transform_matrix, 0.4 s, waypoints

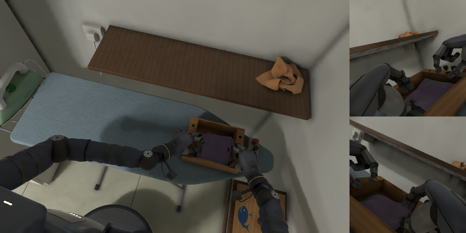R 474 -460 960, 43 39 -81, 82 21 54, 19, tips 15 29 124, 24 63 125, 6 64 125, -10 40 66, -21 40 59. L 479 -326 961, 29 -63 -72, -74 33 -59, 19, tips 15 -30 124, 24 -64 125, 6 -64 126, -10 -40 66, -21 -39 59. Base. Camera 120 -253 1833, 47 5 -88, 22 -97 7
right matrix: -0.378 0.817 0.435 0.474 0.897 0.207 0.390 -0.460 0.229 0.537 -0.812 0.960; gripper: 0.019; thumb: 0.015 0.029 0.124; index: 0.024 0.063 0.125; middle: 0.006 0.064 0.125; ring: -0.010 0.040 0.066; little: -0.021 0.040 0.059
left matrix: -0.608 -0.740 0.287 0.479 -0.700 0.330 -0.633 -0.326 0.374 -0.586 -0.719 0.961; gripper: 0.019; thumb: 0.015 -0.030 0.124; index: 0.024 -0.064 0.125; middle: 0.006 -0.064 0.126; ring: -0.010 -0.040 0.066; little: -0.021 -0.039 0.059
base: 0.000 0.000 0.000

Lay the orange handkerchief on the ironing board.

right matrix: -0.365 0.844 0.392 0.449 0.897 0.206 0.391 -0.487 0.249 0.494 -0.833 1.028; index: 0.023 0.064 0.125
left matrix: -0.585 -0.773 0.245 0.461 -0.701 0.331 -0.631 -0.294 0.407 -0.541 -0.736 1.029; gripper: 0.018; index: 0.023 -0.064 0.125; ring: -0.010 -0.040 0.065; little: -0.022 -0.040 0.059
